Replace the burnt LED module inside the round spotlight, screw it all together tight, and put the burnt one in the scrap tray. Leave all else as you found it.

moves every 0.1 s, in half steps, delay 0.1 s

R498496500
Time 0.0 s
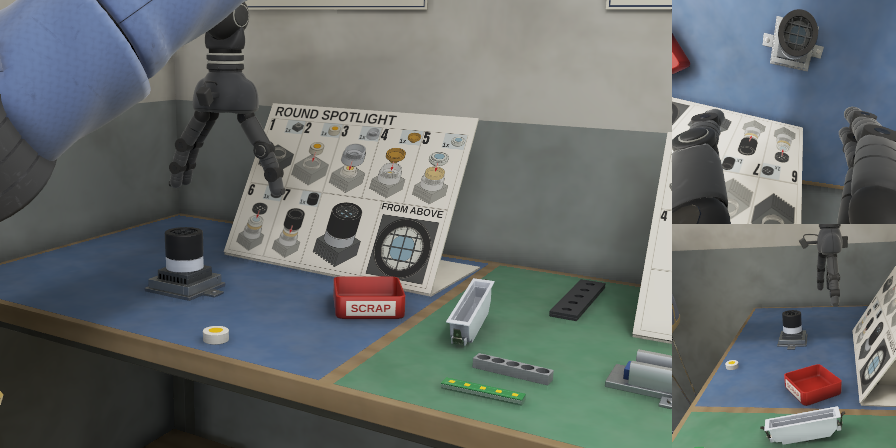C513 R454559586500600500407500537153t500408677i515590678m485590678e511443496

B495500500
B482500500
R495496495 B466500500
B455500501
R495492493 B451500501
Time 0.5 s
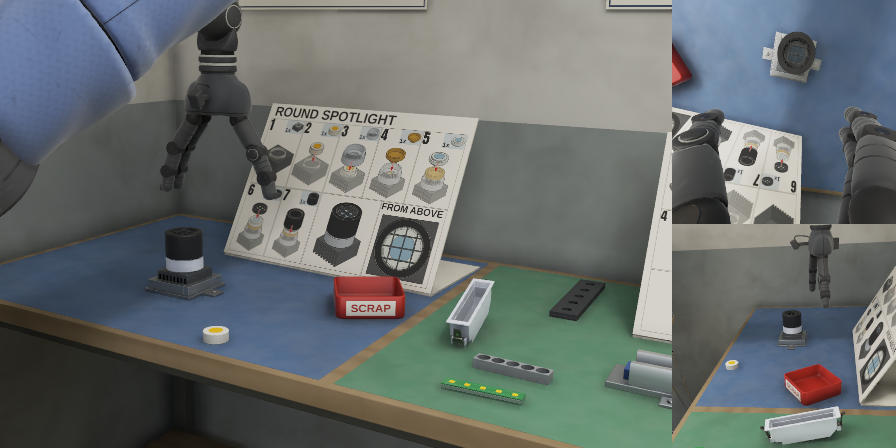C513 R452560580500600499407500537153t500408677i515590678m485590678e508442489

B453500501
B463500500
B478500500
hold
hold
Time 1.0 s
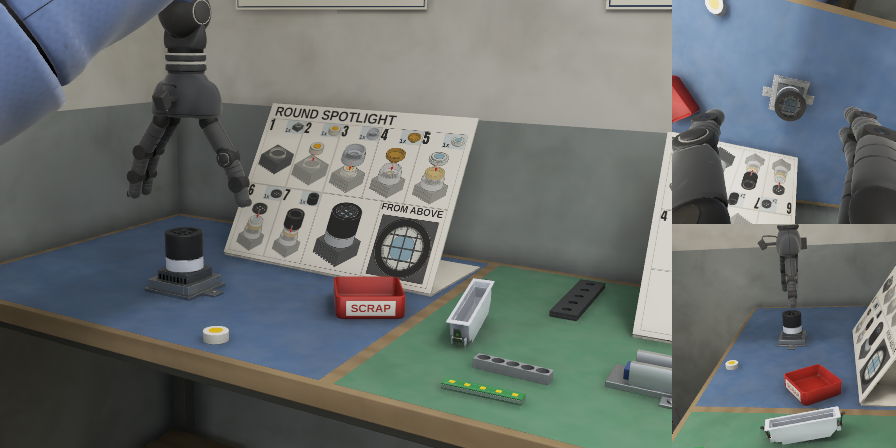C513 R443558559500600500407500537153t500408677i515590678m485590678e500443471

hold
hold
hold
hold
hold
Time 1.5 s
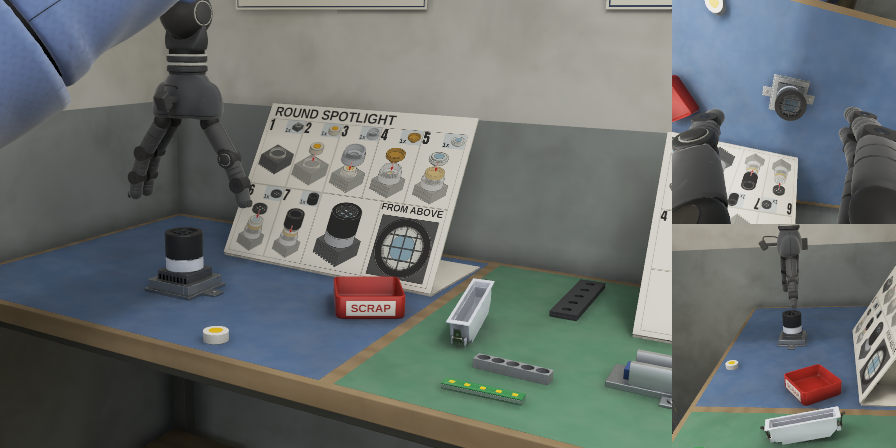C513 R444559560500600500407500537153t500408677i515590678m485590678e501443471

R498498500500502500500t500501500i500499500m500499500
R496500499500516500500t500509500i500491500m500491500
R494504497500530500500t500512500i500488500m500488500
R494508499500538500500t500511500i500489500m500489500
R494512499500540500500t500509499i500490499m500490499
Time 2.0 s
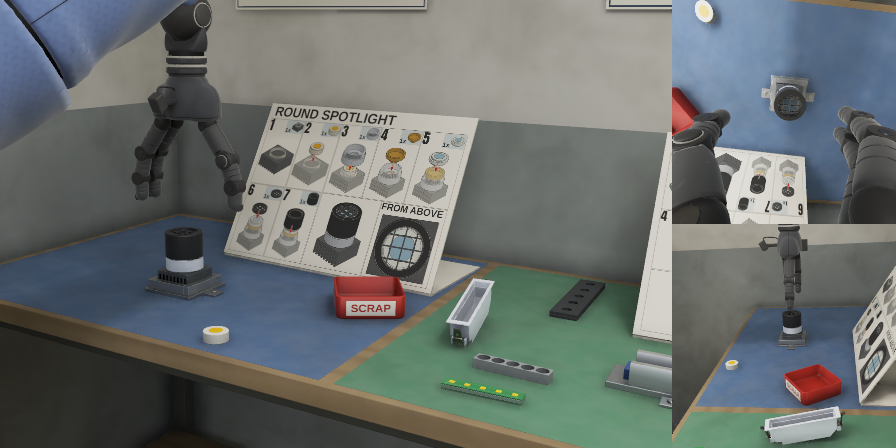C513 R443560560500600500413500550140t500418677i515580679m485580679e501444471

R492514499500540500500t500507500i500489500m500489500e506516509
R492516499500538500500t500506500i500489500m500489500
R490518500500538498500t500506500i500489500m500489500
R490522500500538500500t500507500i500489500m500489500
R490526498500538500500t500507500i500489500m500489500
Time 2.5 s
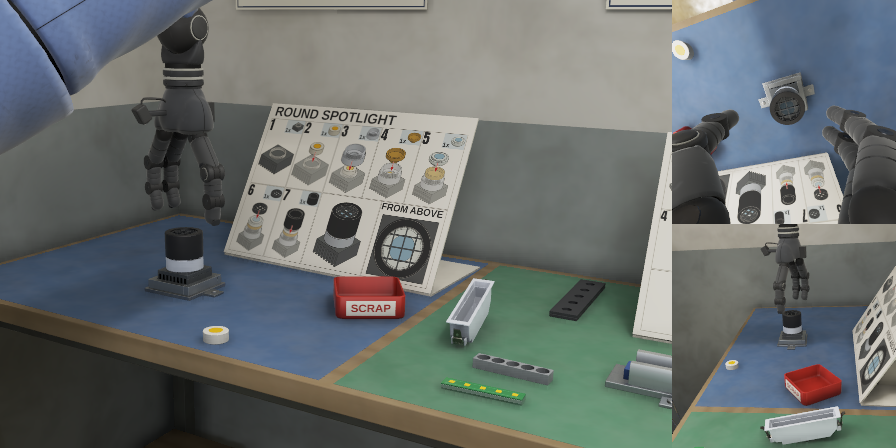C513 R442565560500600500437500577113t500429677i515564678m485564678e503448474

R492528499500538500500t500508500i500489500m500489500e508524512
R492530499500538500500t500508500i500488500m500488500e508524512
R492530499500538500500t500509500i500488500m500488500e510526512
R494530499500538500500t500509500i500495500m500495500
R496530499500538500500t500509500i500495500m500495500
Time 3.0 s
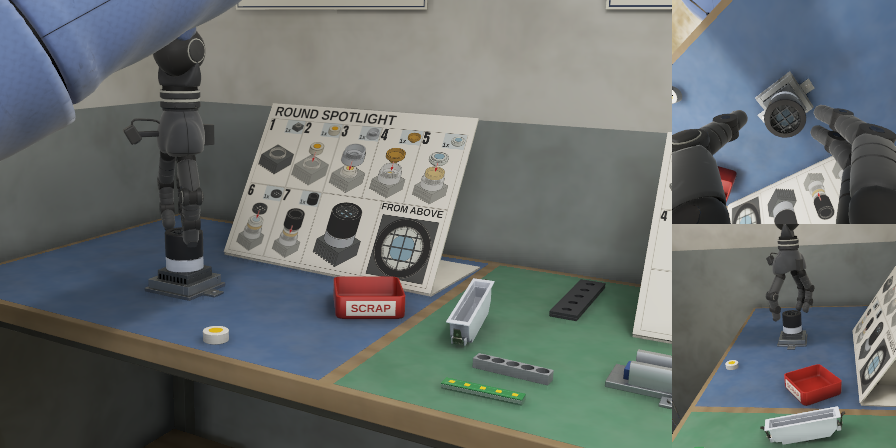C513 R441573560500600499468500595085t500441677i515548678m485548678e504454477

R498528498502538500500t500509500i500498500m500498500
R498524498502538500500t500509500
R498520498500538500500t500505499i500494499m500494499e507520507
R498518500500538500500i500499500m500499500
R498514500500538500500t500505499i500496499m500496499
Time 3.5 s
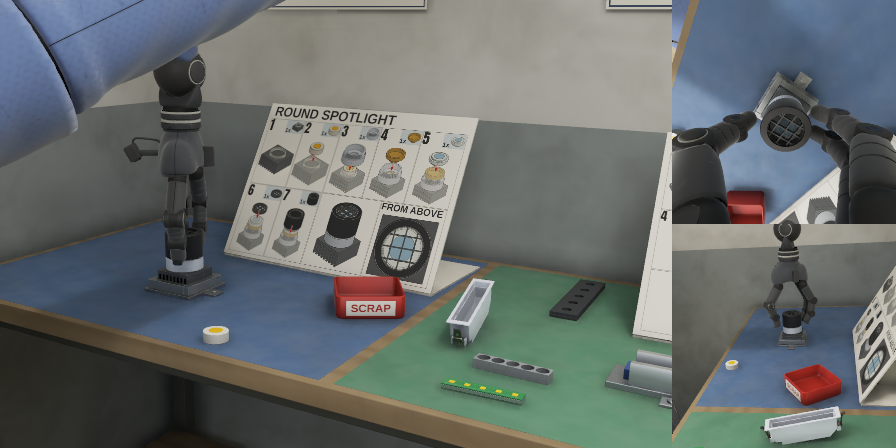C513 R441580560500600500503500600068t500452677i515543678m485543678e507461480

R498514498500538500500t500501500i500502500m500502500
R498510500500538500500
R496506499500536500500e504512503
R498502500500524498500
R498500498
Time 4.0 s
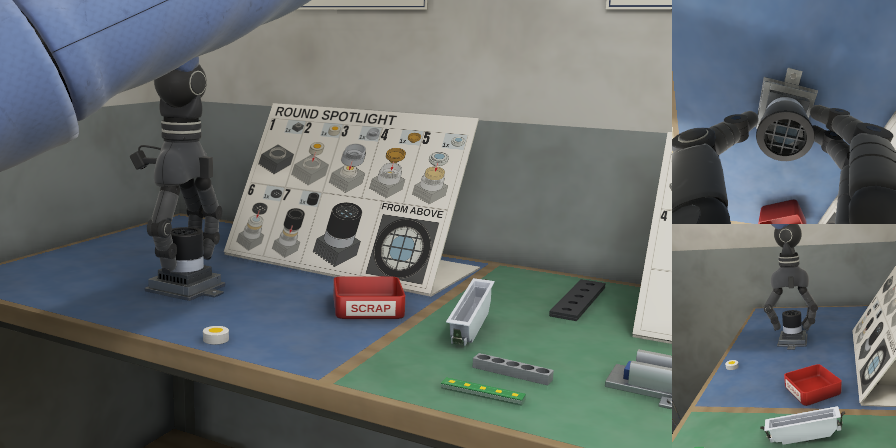C513 R441584560499600500536500593068t500454676i515544678m485544678e508465481

hold
R498500500
hold
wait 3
R496496497
R494494497
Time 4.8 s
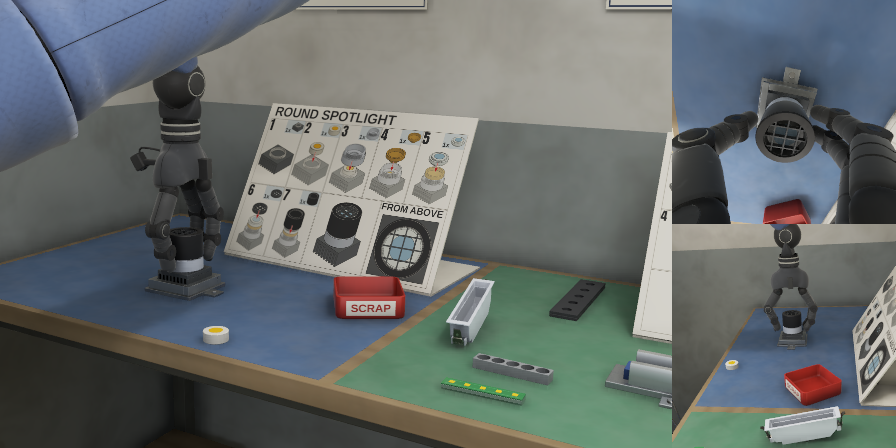C513 R441584560500600500537500593068t500454676i515544678m485544678e508465482

hold
hold
hold
Rt500507500i500493500m500493500
Rt500512500i500488500m500488500
Rt500512500i500488500m500488500
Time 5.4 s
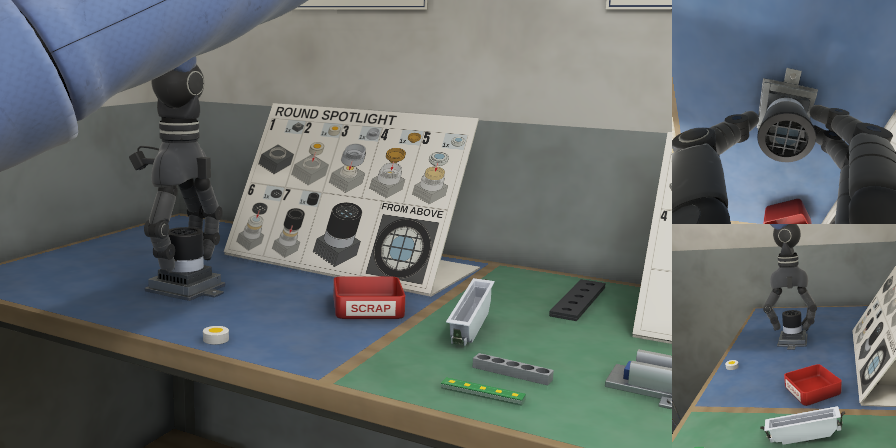C513 R440584560500600500537500593062t500457676i515541678m485541678e508464481

Rt500502500i500498500m500498500
Rt500507498i500495499m500494499
Rt500517495i500487497m500487497
Rt500525492i500481495m500481495
Rm500481495
R498496498500492500500t500526492i500479494m500478494
R498496498500478500500
R500496498500460500500t500525492
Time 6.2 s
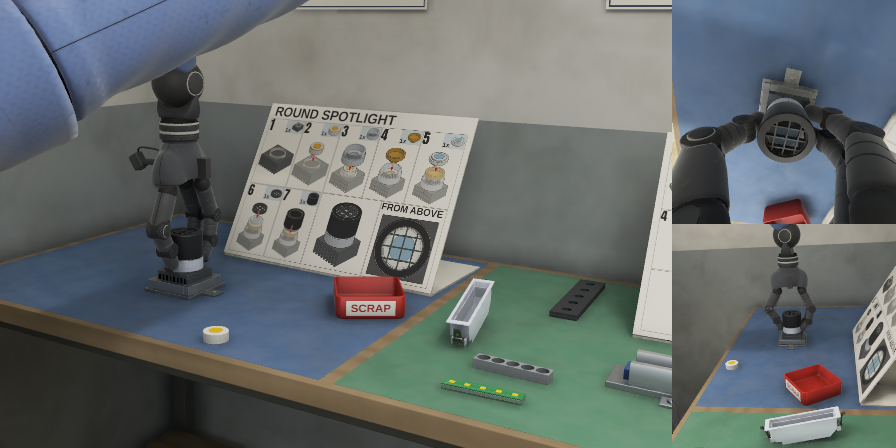C513 R440584560500600500535500594048t500465676i515535678m485535678e508464481

R500496498500442500500e496492497
R498496498500424500500
R498496500500410500500e490482500
R498496500498402500500
R498496500498400500500e487480502
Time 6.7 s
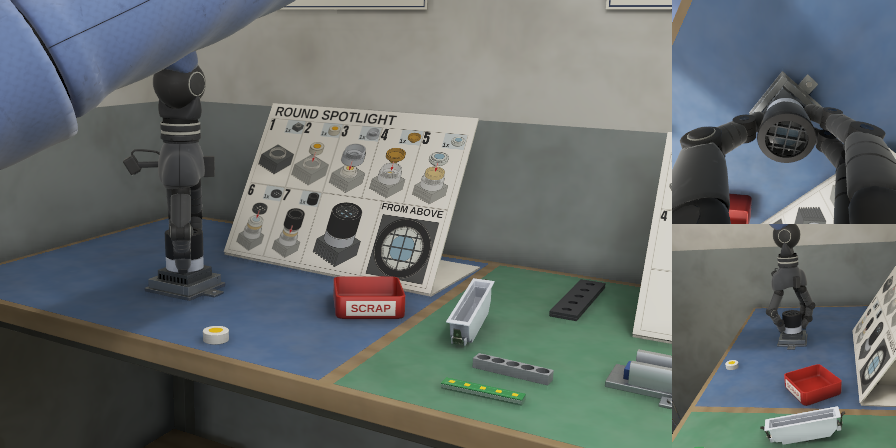C513 R441584560500600500487499599048t500465676i515535678m485535678e507461480

R498496500500398500500
R498496500500398498500e488480500
R498496500500398498500
R496496499500400500500e486478499
R496496499500398500500
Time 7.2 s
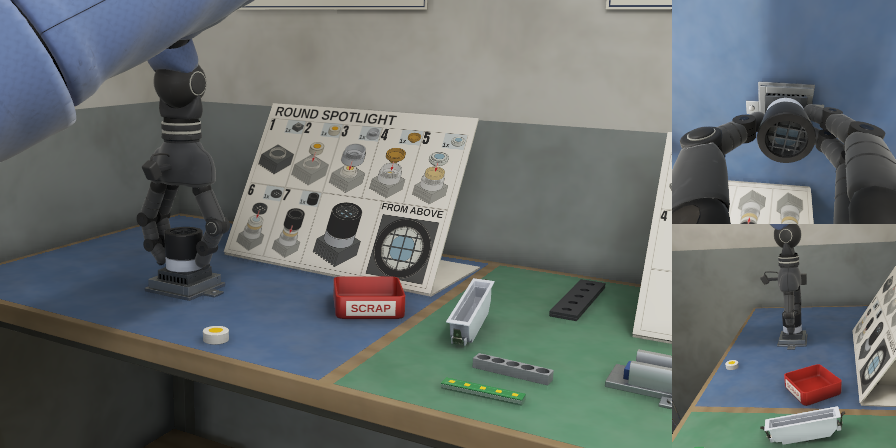C513 R441584560500600500409500542048t500465676i515535678m485535678e503456480

R496496497500398498500e484478501
R496496499500398498500
R496496499500398500500e484478501
R496498499500400500500
R496498497500398500500e482478501
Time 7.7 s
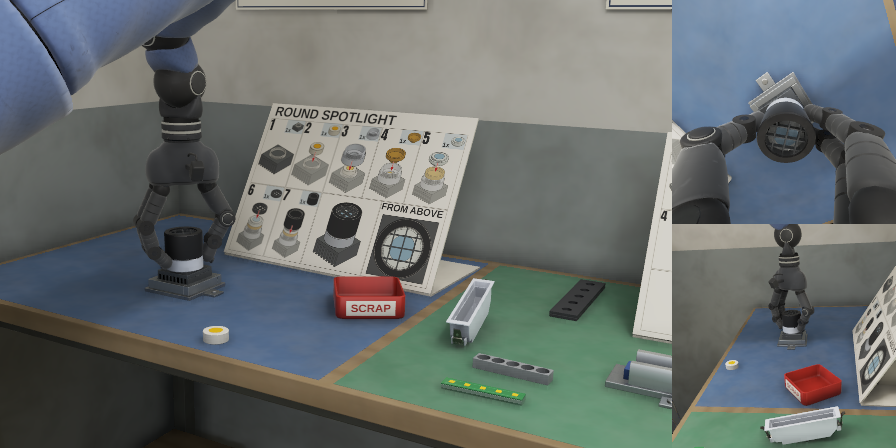C513 R441584560500600500412500452047t500465676i515535678m485535678e499449480

R494496497500398500500
R494498497500398500500e479478502
R494498497500398500500
R494498497500400500500
R494498497500398500500e477478502
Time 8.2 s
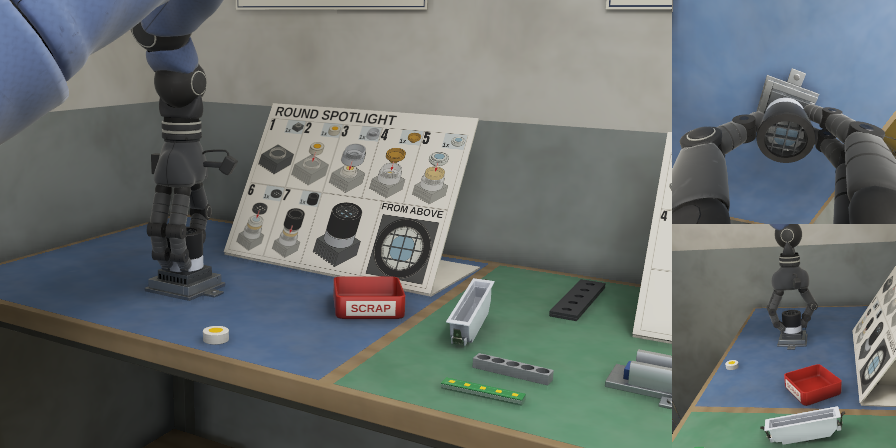C513 R441584560500600500485500401047t500465676i515534677m485535678e493442480

R496498497500398500500
R495498495502400498500e475476502
R497498495502398500500
R497498495500400500500e475478502
R496498497500414500500
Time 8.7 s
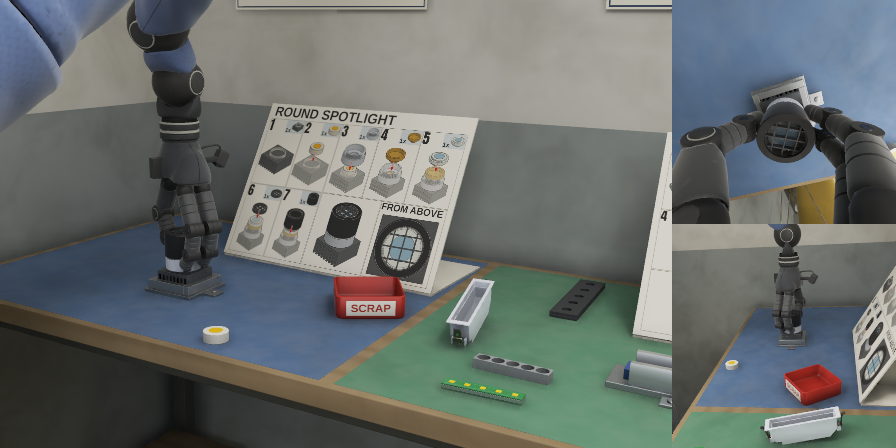C513 R440583560500600500570500429047t500465676i515534677m485535678e487435480

R496498497500452500500
R496498497500484500500
hold
hold
Rt500516496i500487497m500487497
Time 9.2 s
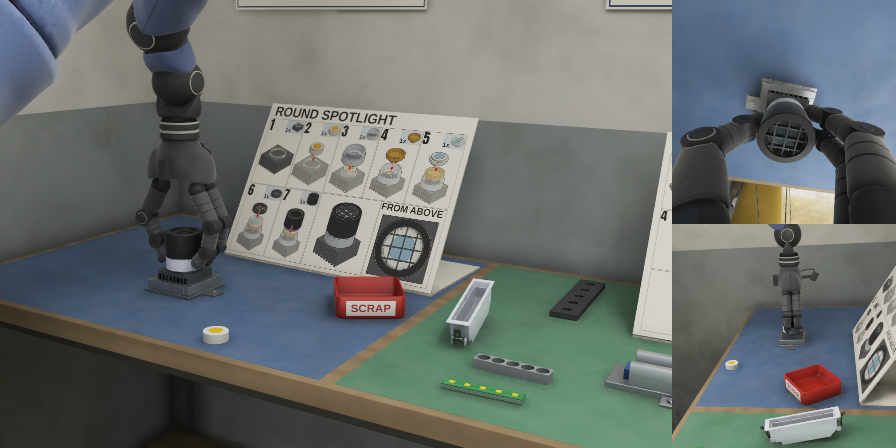C513 R440584560500600500593500462047t500465676i515534677m485535678e483432480

Rt500503500i500498500m500498500
Rt500499500i500501500m500501500
Rt500498500i500502500m500502500
Rt500497500i500503500m500503500
R498498498t500497500i500503500m500503500
Ri500503500m500503500
Rt500498500i500502500
Rt500498500
hold
R498498500500510500500e518518501
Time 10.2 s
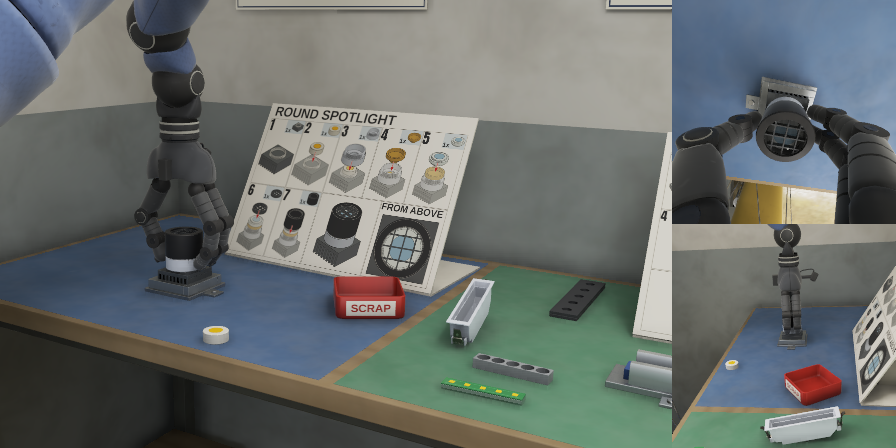C513 R440584560500600500592500462058t500459676i515540678m485540678e483433480

R498498500500532500500t500499500e551550501
R498498500500558500500
R498498498500582500500
R496496499500594500500
R496498499500598500500
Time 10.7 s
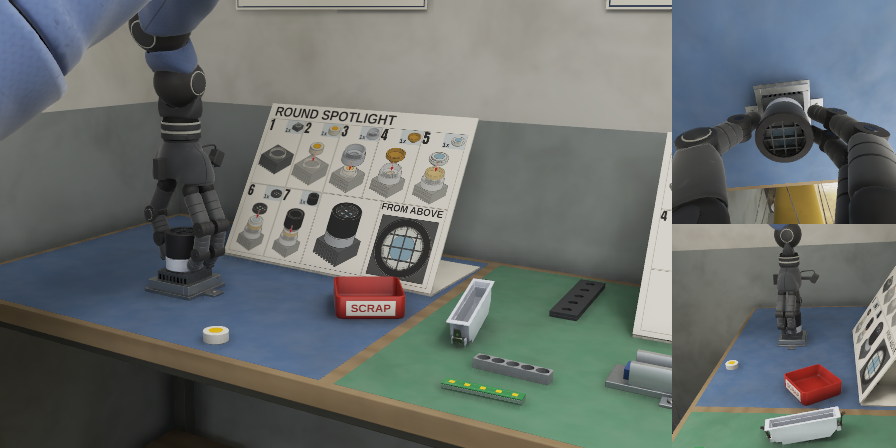C513 R441584560500600500571500429060t500458676i515540678m485540678e492441480

R498498500500600500500
R500498500500602500500e522528504
R500498500500602500500
R498498498498602500500
R498498498498600500500e515528505
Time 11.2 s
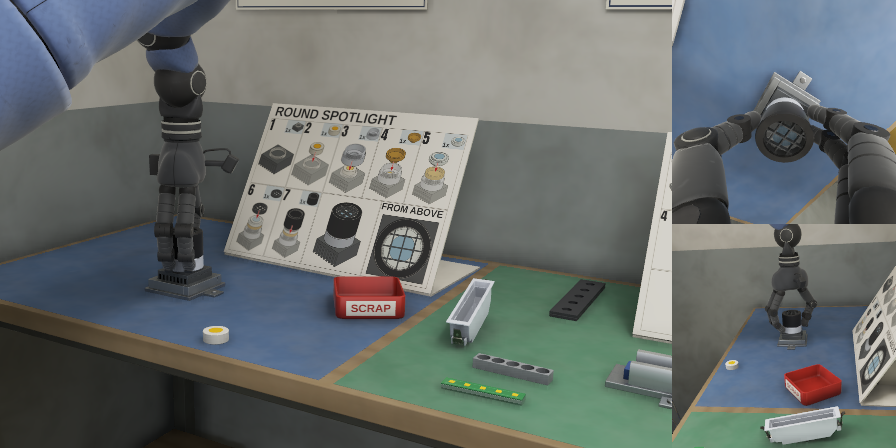C513 R441584560500600500487500401060t500458676i515540678m485540678e498448480

R498498500500600500500
R498496500500602500500e516526503
R498496498500602500500
R498498498500600500500e514524503
R498500498500600500500
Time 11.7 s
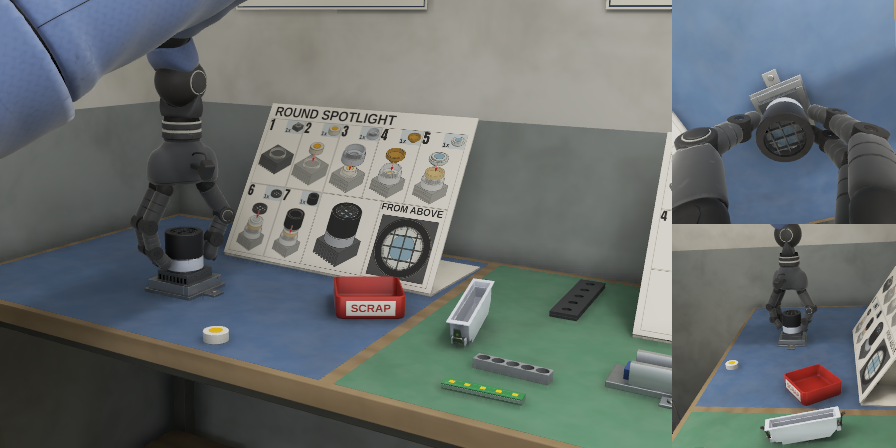C513 R441583560500600500418500443060t500458676i515540678m485540678e503455480

R498496500500600500500
R498496498498602500500e513526505
R496498497498600500500
R494498497500600500500e512522502
R496498497500600500500
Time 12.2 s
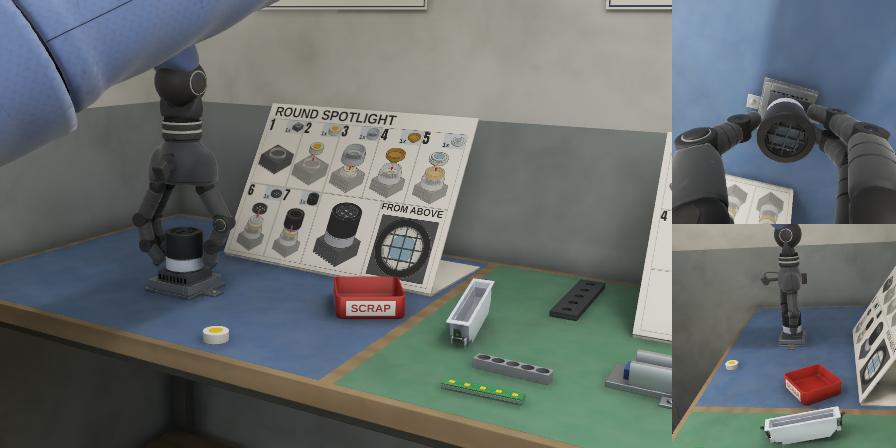C513 R441584560500600500408500540060t500458676i515540678m485540678e506461481

R498496498500600500500e512524502
R498498500500602500500
R496498499500602500500e509524504
R496498499500600500500
R496496499500600500500e508520501
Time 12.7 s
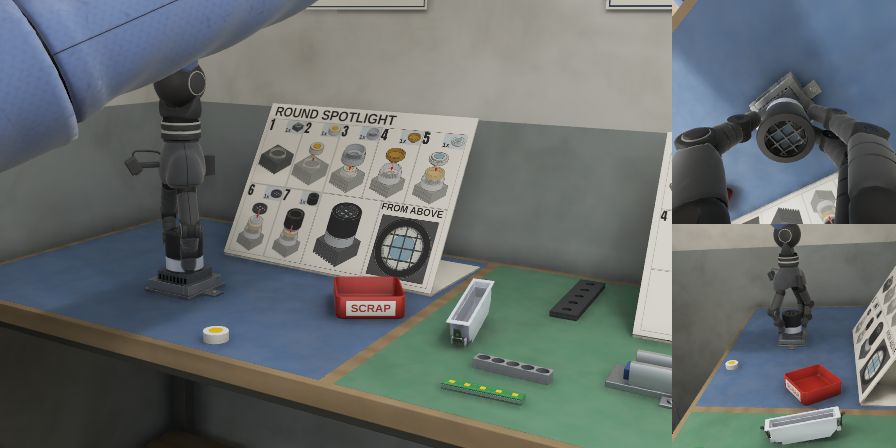C513 R441584560500600500468500595060t500458676i515540678m485540678e509466481

R496498497500592500500
R496498497500556500500
hold
R498496500500502500500
hold
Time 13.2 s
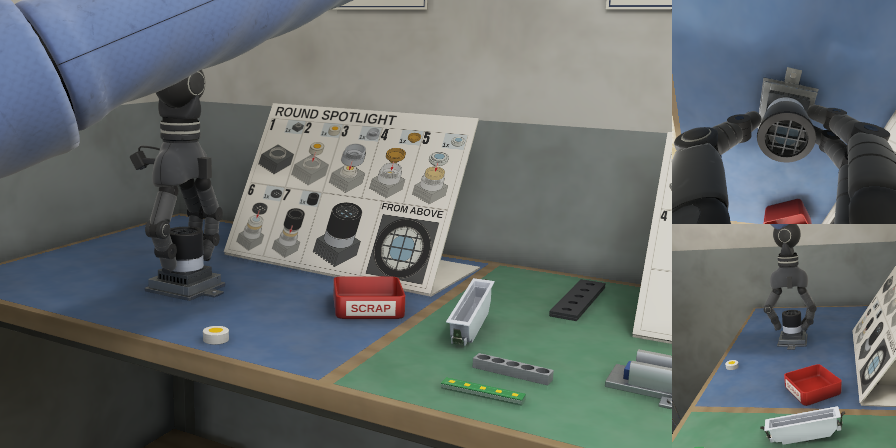C513 R441584559500600500537500593060t500458676i515540678m485540678e510470482

Rt500505500i500495500m500495500
R498498500500498500500t500510500e496488499
R498498500500496500500t500505500e490480500
R496496499500494500500t500500501i500501500m500495500e490478498
R496498499500490500500t500504499i500496499m500496499e492482499
R498496500500474500500t500514497i500489498m500490498e494486499
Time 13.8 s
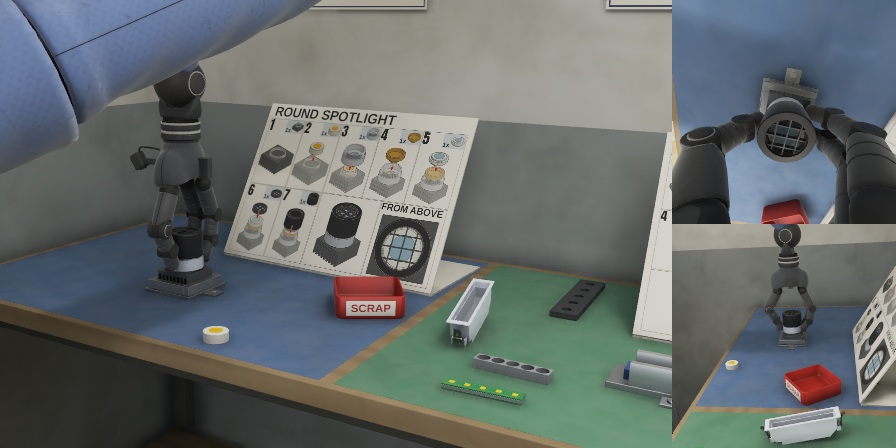C513 R441584560500600500535500594051t500463677i515537678m485537678e508466481

R498498498500452500500t500523493i500483496m500484496
R498496498500428500500t500524492i500482496m500482495e494488497
R498496500502412500500t500524492i500481496m500481495
R498496500500408498500e492484499
R498496500500408498500
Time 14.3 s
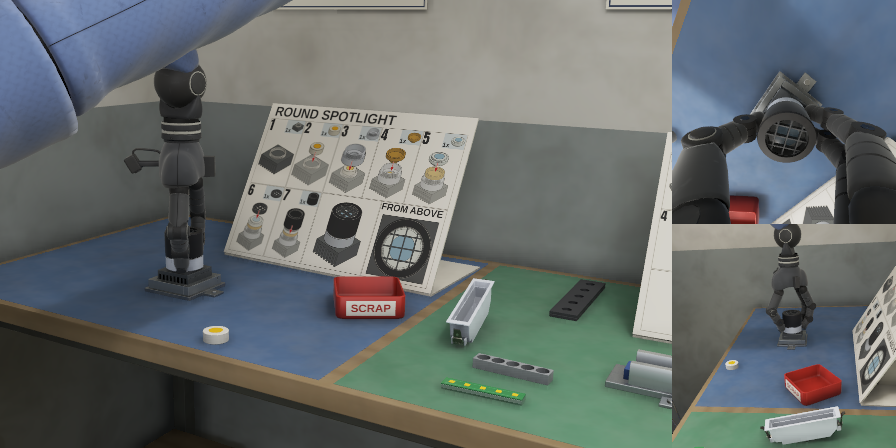C513 R441584560500600500486500599048t500466676i515536678m485535678e507462481

R498496500500406500500e498498502
R498496500500406500500
R498496500500404500500
R496496499500402498500e487482502
R496496499500402498500
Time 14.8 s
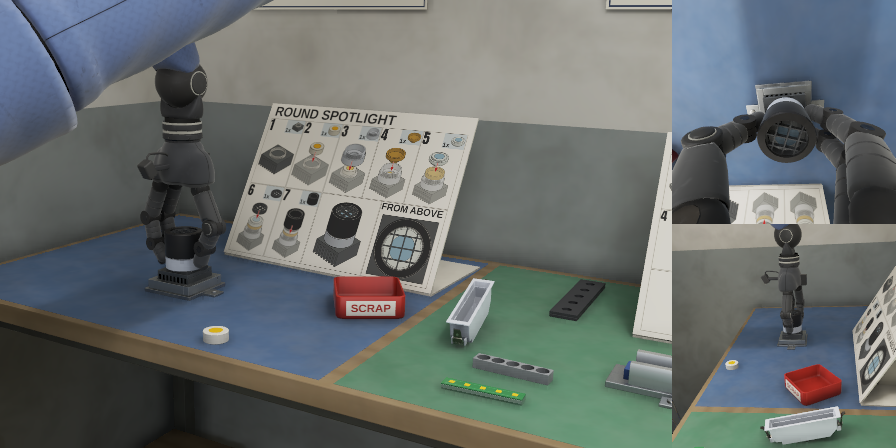C513 R441584560500600500416500554048t500466676i515536678m485535678e505459480

R496496499500402500500e486480499
R496498499500402500500
R496498499500402500500e486480499
R496496499500400500500
R496496499500398500500e486478501
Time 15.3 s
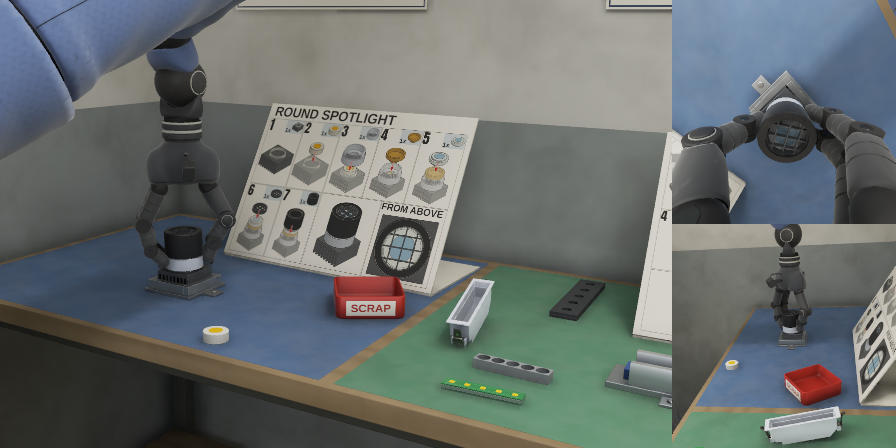C513 R441584560500600500405500468048t500465676i515535678m485535678e501453480

R496498497500400500500
R496496497502398500500e484478499
R496496497502398500500
R496496497500398500500
R496498497500398500500e479478502
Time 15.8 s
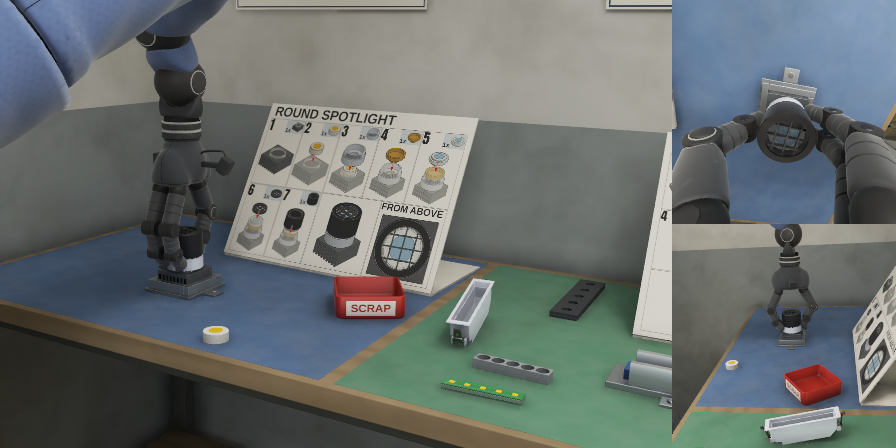C513 R441583561500600500470500405048t500465676i515535678m485535678e496446480

R496498497500398500500
R496496497500398500500
R498496498502398500500e478478500
R498496498502396500500
R498498498502396500500
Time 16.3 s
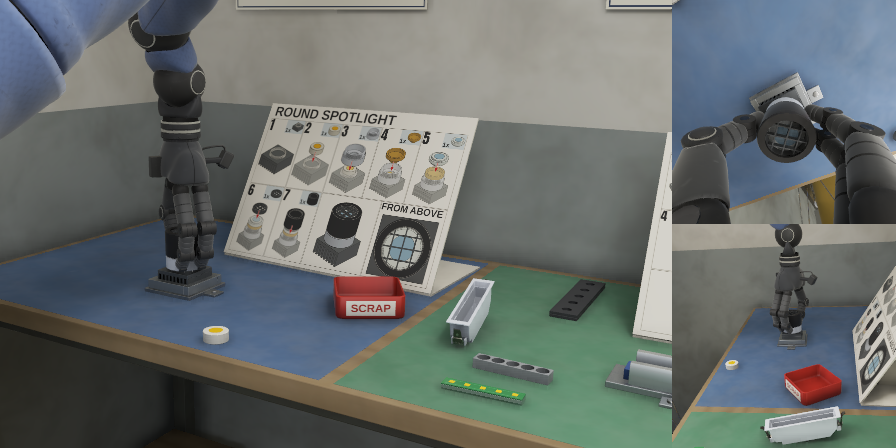C513 R440583560500600500558500418048t500465676i515535678m485535678e490439480

R498498498500410500500e477482504
R498496498500448498500
R498498500
R498498500500498500500
hold
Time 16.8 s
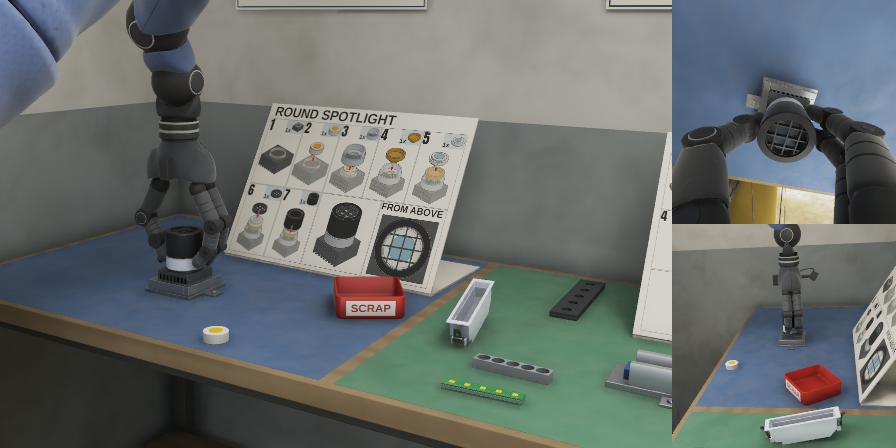C513 R440583560500600500594500467048t500465676i515535678m485535678e485434480

hold
Rt500516496i500488497m500488497
Rt500504499i500497499m500497499
Rt500499500i500501500m500501500
Rt500498500i500502500m500502500
Rt500497500i500503500m500503500
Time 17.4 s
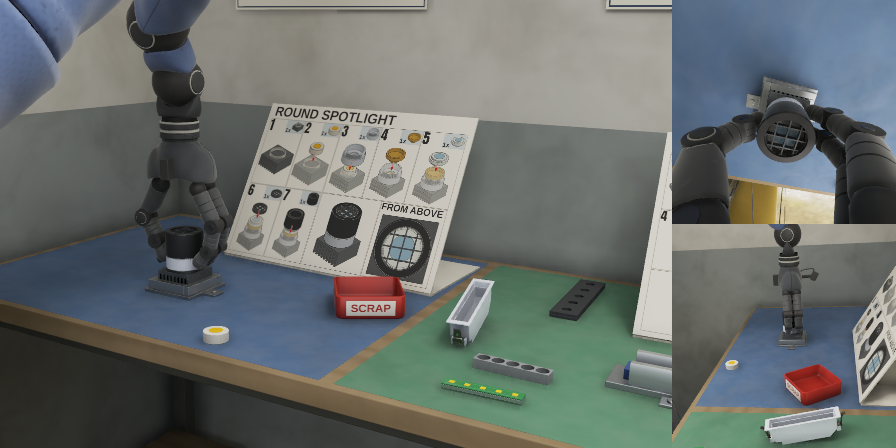C513 R440583560500600500594500467049t500464676i515536678m485536678e485434480

Rt500497500i500504500m500504500
Rt500497500i500504500m500504500
Rt500497500i500502500m500502500
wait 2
R498496498500508500500t500499500e516516501
R496496497500530500500e549550501
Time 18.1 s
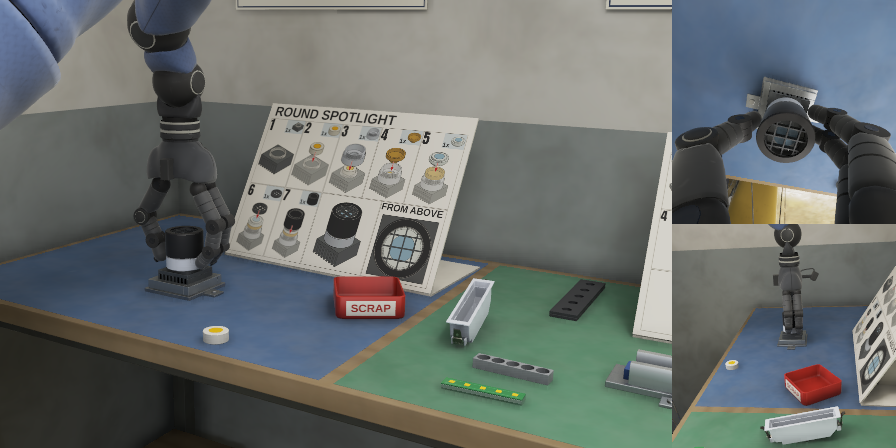C513 R440583560500600500594500467059t500459676i515541678m485540678e485434480

R498498498500556500500e557562502
R500500500500580500500
R498496500500594500500
R496496499500600500500e522528504
R498496500500604500500
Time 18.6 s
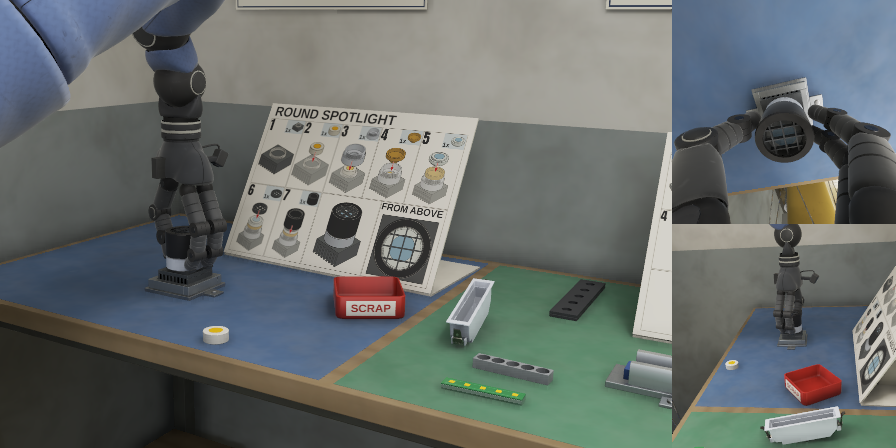C513 R441584560500600500570500428060t500458676i515541678m485540678e496445480

R498498500500602500500
R498500500500600500500e518528503
R500498500498602500500
R498496498498602500500
R498498498500604500500e518528503
